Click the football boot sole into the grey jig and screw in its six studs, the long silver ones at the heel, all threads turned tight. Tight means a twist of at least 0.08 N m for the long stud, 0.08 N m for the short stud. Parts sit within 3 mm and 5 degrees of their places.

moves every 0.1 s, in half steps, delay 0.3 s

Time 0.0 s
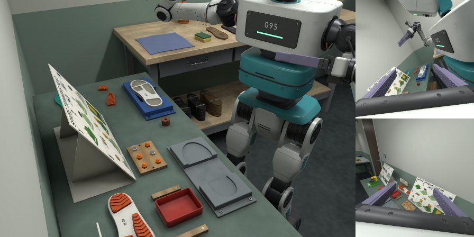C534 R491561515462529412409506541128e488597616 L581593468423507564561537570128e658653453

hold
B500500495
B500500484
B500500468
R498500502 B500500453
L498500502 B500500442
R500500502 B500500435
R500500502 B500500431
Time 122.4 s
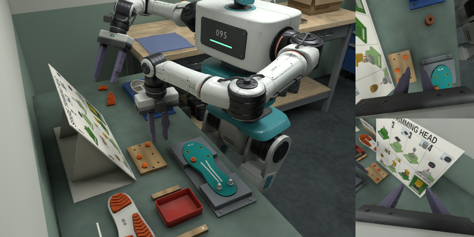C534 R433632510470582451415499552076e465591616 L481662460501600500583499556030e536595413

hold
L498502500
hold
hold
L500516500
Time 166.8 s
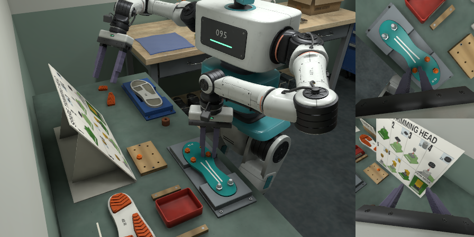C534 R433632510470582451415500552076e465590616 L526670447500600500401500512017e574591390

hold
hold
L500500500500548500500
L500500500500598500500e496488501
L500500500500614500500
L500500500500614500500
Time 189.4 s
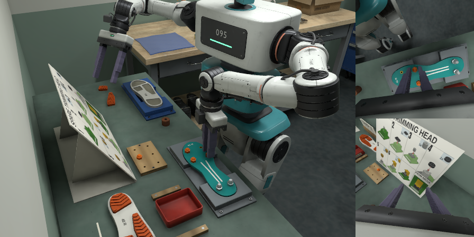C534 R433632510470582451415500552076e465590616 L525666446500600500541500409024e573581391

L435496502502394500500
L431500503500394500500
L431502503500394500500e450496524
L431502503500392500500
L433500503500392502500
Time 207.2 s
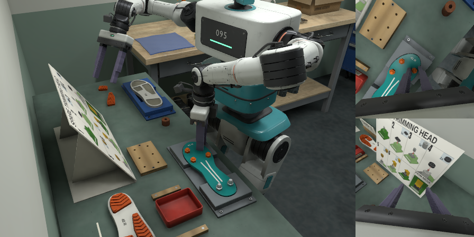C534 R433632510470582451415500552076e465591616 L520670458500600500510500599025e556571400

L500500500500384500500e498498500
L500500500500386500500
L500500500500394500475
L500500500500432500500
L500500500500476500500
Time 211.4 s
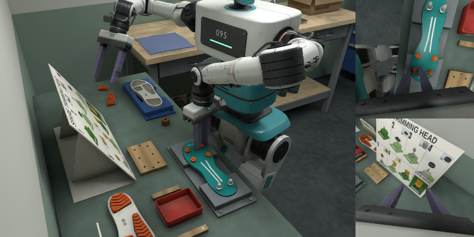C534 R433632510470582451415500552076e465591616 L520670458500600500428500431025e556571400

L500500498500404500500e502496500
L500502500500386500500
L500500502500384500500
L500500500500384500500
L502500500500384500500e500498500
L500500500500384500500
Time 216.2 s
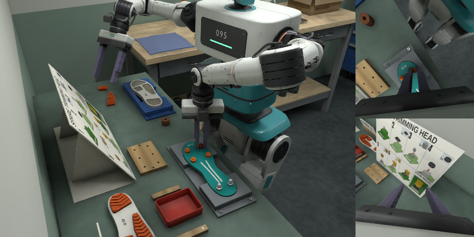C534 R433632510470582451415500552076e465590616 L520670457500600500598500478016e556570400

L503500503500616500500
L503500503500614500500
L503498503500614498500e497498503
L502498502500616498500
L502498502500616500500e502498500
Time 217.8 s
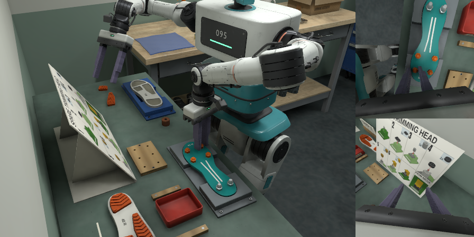C534 R433632510470582451415500552076e465591616 L520670458500600500428500431025e556571400

L500500500500390500500e500500500
L500500500500390500500
L500500500500390500500
L500502500500390500500e500498500
L500500500500388500500
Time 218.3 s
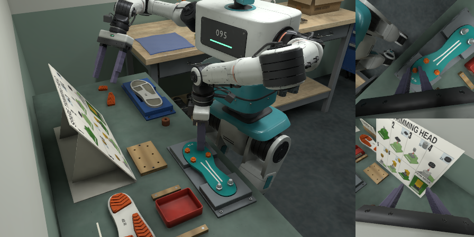C534 R433632510470582451415500552076e465590616 L520670458500600500506500400025e556571400

L500500502500388500500
L500500502502390500500e502500500
L500500500502390500500
L500500498500390500500
L500500500500390500500e500498500
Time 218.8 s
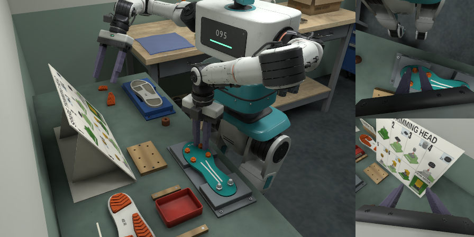C534 R433632510470582451415500552076e465591616 L520670458500600500589500455025e556571400

L500500500500390500500
L500500500500390500500
L500500500500388500500e502498500
L500500500500388500500
L500500500500390500500
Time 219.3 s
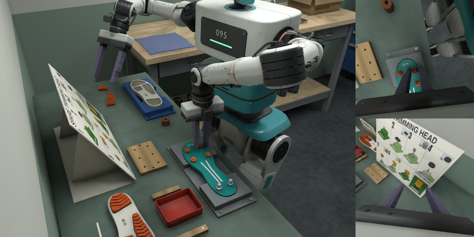C534 R433632510470582451415500552076e465590616 L520670458500600500584500555025e556571400

L500500500500390500500
L500500500500398500475e498494502
L500500500500436500500
hold
L500500500500496500500
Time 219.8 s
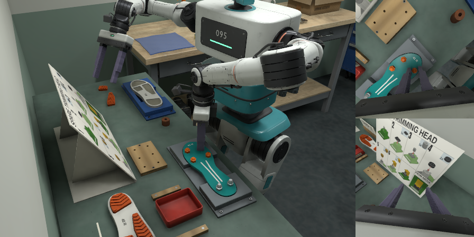C534 R433632510470582451415500552076e465591616 L520670458500600500495500600025e557571400

hold
hold
L500500502500508500500
L500500502500548500500
L500500502500588500500
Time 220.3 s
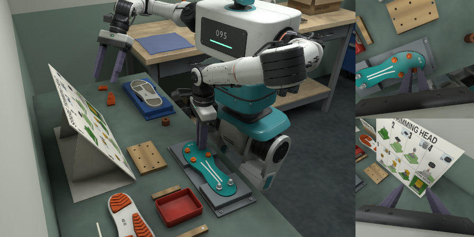C534 R433632510470582451415500552076e465591616 L520670458500600500476500597016e556570400

L500500502500606500500
L500500502500610500500e500496500
L500500502500612500500
L500500502500612500500
L500500502500610500500
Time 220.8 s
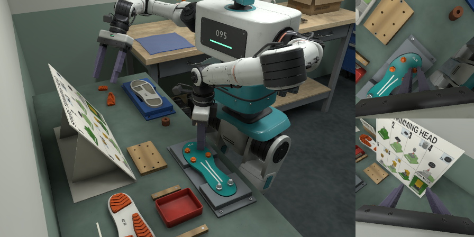C534 R433632510470582451415500552076e465591616 L520670458500600500539500592016e556571400

L500500502500610500500e498496502
L501500504502612500500
L501500504500612500500
L501500504500610500500
L501500504502610500500e498496502
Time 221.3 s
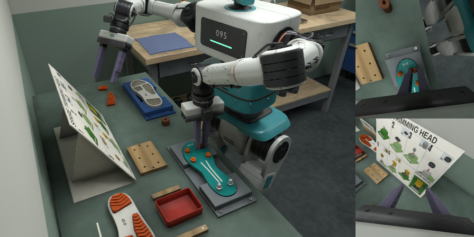C534 R433632510470582451415500552076e465591616 L520670458500600500599500513016e556570400

L501500504502612500500
L501500504500612500500
L501498504500610500500
L502498502500610500500
L502498502500612500500e500494502
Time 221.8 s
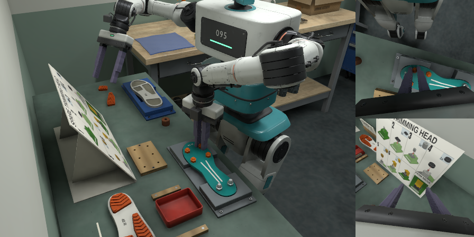C534 R433632510470582451415500552076e465591616 L520670458500600500561500421016e556570400

L502498502500612498500
L502498502500610498500
L502498502500604500500
L502498502500566500500
L500498502500524500500
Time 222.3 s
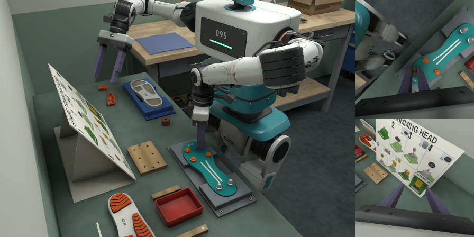C534 R433632510470582451415500552076e465591616 L520670458500600500463500407016e556571400

hold
L500498502500504500500
L500498502500504500510
L500498502500504500508
hold
hold
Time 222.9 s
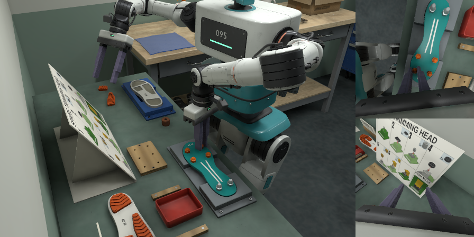C534 R433632510470582451415500552076e465591616 L520670458500600500431500427016e556571400

L500498500
L500480500e505482503
L494458499500500502500e515468501
L471442498500500510500
L448438495498500519500
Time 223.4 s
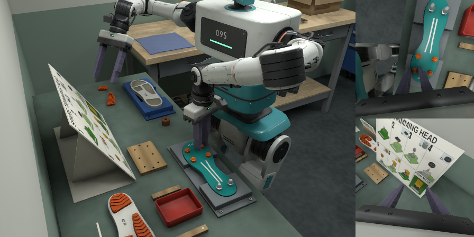C534 R433632510470582451415500552076e465591616 L520670458500600500430500429024e556571400

L422444491496498526500
L406452491497498531500
L399456490498500535500
L401458490498500535500e499486506
L416462492496500530500
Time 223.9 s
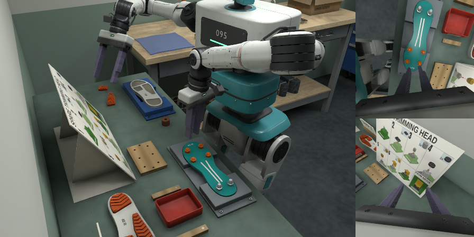C534 R433632510470582451415500552076e465591616 L507654457484599498432488428024e560562401

L435470494497500523500
L462482496499500515500
hold
hold
hold
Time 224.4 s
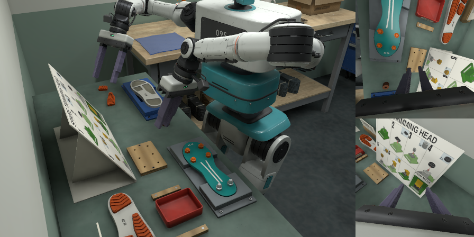C534 R433632510470582451415500552076e465591616 L485644454459591496437468429024e559560402

hold
hold
hold
hold
hold
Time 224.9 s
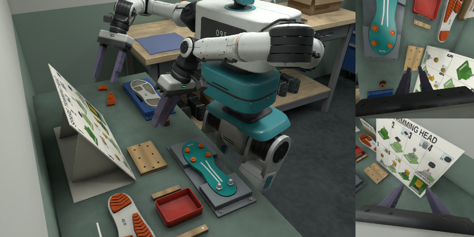C534 R433632510470582451415500552076e465591616 L484644454458591496438468429024e559560402

hold
hold
hold
hold
hold
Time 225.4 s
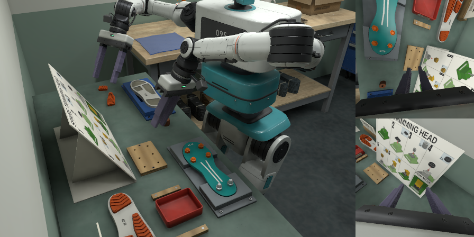C534 R433632510470582451415500552076e465591616 L485644454458591496438468429024e559560402

done
